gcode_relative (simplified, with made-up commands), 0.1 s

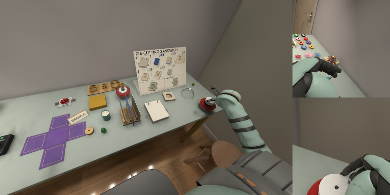R 352 -623 80, 52 -8 -85, -15 -99 0, 35, tips 13 6 104, 13 70 105, 5 38 53. L 374 286 452, 76 -47 -44, -43 -88 20, 81, tips 13 10 103, 18 -89 104, 3 -89 105. Base. Head -24 38. Camera 158 -36 527, 60 -32 -73, -41 -91 7

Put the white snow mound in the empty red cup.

T1 G91 G1 X-0.9 Y0.3 Z-1.0 A0.0 B0.0 C0.0 S19.8
